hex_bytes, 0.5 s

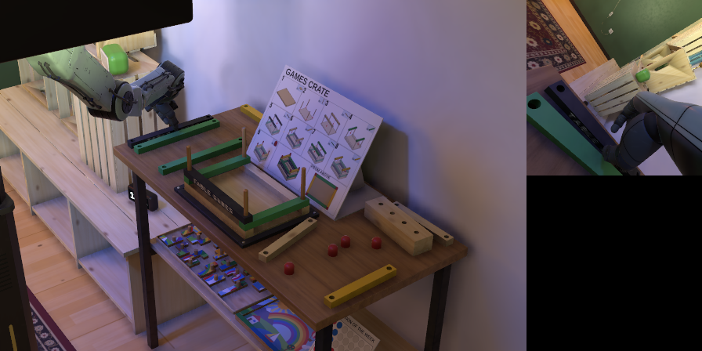R -289 1249 2366, 28 94 20, -59 0 81, 15, tips 20 32 148, 21 80 150, 8 53 90, -13 49 80. Base. Camera 1289, 0 52 85, 100 0 0

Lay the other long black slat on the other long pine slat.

83A85289C800800800DE5800800800800800800800800800800800800800800800
